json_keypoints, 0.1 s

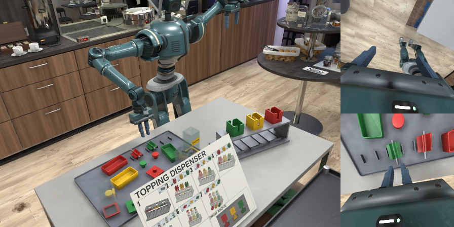R 316 -552 77, 17 -4 -99, -19 -98 1, 20. L 300 291 430, 0 0 -100, 0 -100 0, 110. Base. Camera 1161 -1295 831, -58 64 -50, 76 64 -6
{"right": {"points": [295.6, -547.2, 195.0, 319.3, -531.9, 76.7, 311.8, -571.5, 76.9]}, "left": {"points": [300.3, 291.4, 549.9, 300.4, 226.4, 429.9, 300.2, 356.4, 429.8]}, "base": [0.0, 0.0, 0.000]}

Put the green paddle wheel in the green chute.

{"right": {"points": [296.1, -547.0, 192.0, 319.7, -531.7, 73.6, 312.4, -571.3, 73.9]}, "left": {"points": [300.4, 291.3, 550.1, 300.5, 226.3, 430.1, 300.3, 356.3, 430.1]}, "base": [0.0, -0.2, 0.000]}
